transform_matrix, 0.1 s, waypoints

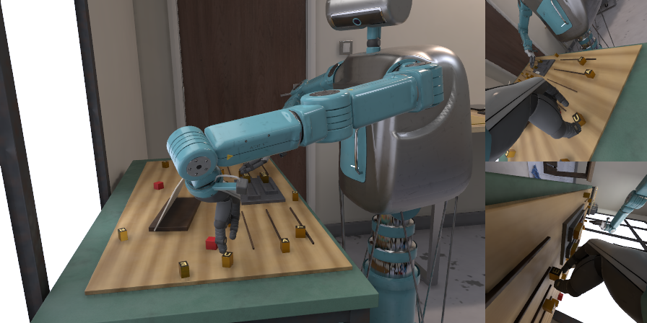R 439 -213 36, 82 -2 -57, 3 100 0, 9, tips 15 28 124, 16 60 125, 7 44 64. L 542 400 64, 0 0 -100, 41 91 0, 27, tips 15 -18 124, 15 -76 125, 6 -44 74. Base. Camera 587 1141 401, -10 -97 -24, -99 12 -4
right matrix: -0.565 0.033 0.824 0.439 0.022 0.999 -0.025 -0.213 -0.825 0.005 -0.565 0.036; gripper: 0.009; thumb: 0.015 0.028 0.124; index: 0.016 0.060 0.125; middle: 0.007 0.044 0.064
left matrix: -0.911 0.412 0.003 0.542 0.412 0.911 0.000 0.400 -0.002 0.001 -1.000 0.064; gripper: 0.027; thumb: 0.015 -0.018 0.124; index: 0.015 -0.076 0.125; middle: 0.006 -0.044 0.074
base: 0.000 0.000 0.000

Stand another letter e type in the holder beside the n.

right gripper: 0.016; thumb: 0.015 0.023 0.124; index: 0.015 0.068 0.125; middle: 0.007 0.043 0.067
left thumb: 0.016 -0.019 0.124; index: 0.015 -0.075 0.125
